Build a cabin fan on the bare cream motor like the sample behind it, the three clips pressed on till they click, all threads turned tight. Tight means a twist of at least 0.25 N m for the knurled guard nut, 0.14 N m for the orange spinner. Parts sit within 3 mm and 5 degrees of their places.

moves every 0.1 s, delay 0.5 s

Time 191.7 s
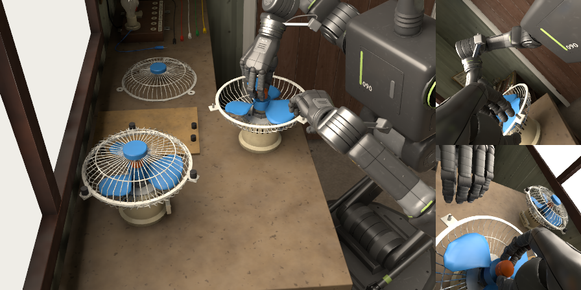C540 R527682515500600500440500420020t515530624i524565625m506565624r490543555l478542550e526625612 L552680482484586548508550414025t515473625i521433625m505434626r488432621l473431609e616688403

Rt503512497i499496499
Rt501506499i499498500m500498500
R500498500500499499500t499500500i500501500m500501500
R500498500500496499500t499499500
R501498501500490499500t500499500i500502500m500502500
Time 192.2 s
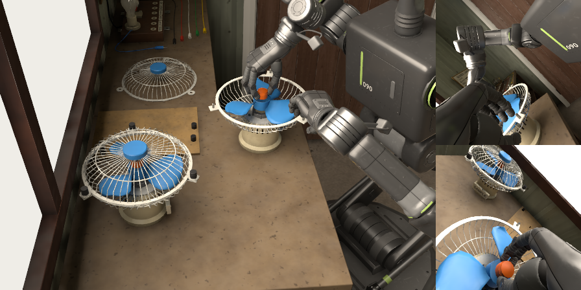C540 R527682515499600500404499473020t515529624i524564625m506564624r490543555l478542550e527614595 L552680481484586548508550414025t515473625i521433625m505434626r488432621l473431609e616688403

R501498501500474499500t500499500i500503500m500503500
R501499501500457500500t500498499i500504500m500504500e491534543
R500500502500449500500t500495499i500506500m500505500r500499502l500499501
R500499502499448500500t500494500r500498506l501498505
R501499501499450499500t500496500r500498504l501497505
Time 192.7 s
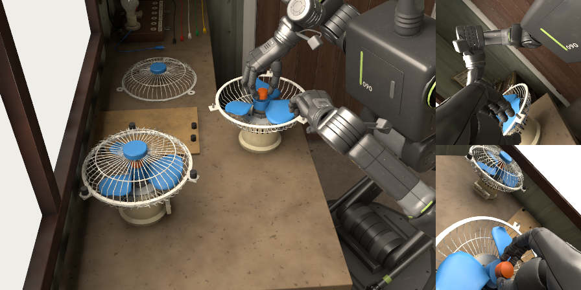C540 R527682514500600500404500471023t515527625i524565625m506565624r490543555l478542550e527614595 L552680481483586548508550414025t515473625i521433625m505434626r488432621l473431609e616688403

R501499500499452500500t500499501m500501501r500498507l501498506
R501499499500450500500m500501501l500500503e484542503
R500499500500449500500r500499505l500500503e480542491
R500500501500448500500r500500502
R500499501499446500500
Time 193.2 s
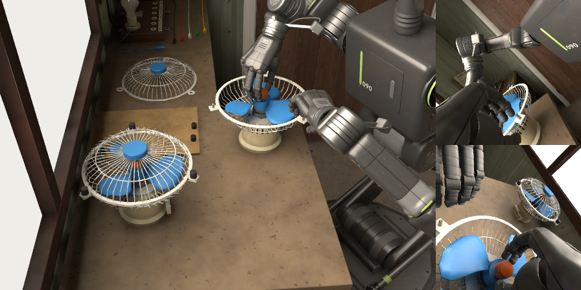C540 R527682515500600501443501418034t515522624i524571625m506571625r490542558l478541552e523630612 L552680482483586548508550414025t515473625i521433625m505434626r488432621l473431609e616688403

R501499500500444500500r500500501l501500501
R501499499500444500500e482508459
R501499499500445500500
R501499500500445500500e487502453
R502500500500445501500e490500451
